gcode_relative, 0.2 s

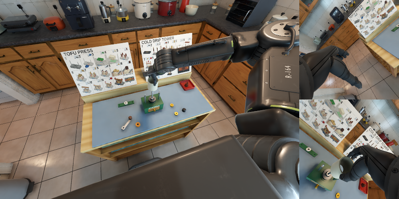R 514 -159 1069, 0 0 -100, 100 1 0, 52, tips 13 7 105, 20 71 105, 5 72 105, -8 34 48, -18 34 44. L 326 489 1186, 0 0 -100, -100 0 0, 81, tips 13 10 103, 18 -89 104, 3 -89 105, -11 -90 102, -24 -88 86. Base. Head -17 54. Camera 122 -20 1464, 56 -17 -81, -29 -96 0

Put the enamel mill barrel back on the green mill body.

T1 G91 G1 X0.8 Y1.3 Z-4.9 A-0.5 B0.2 C0.0 S37.4
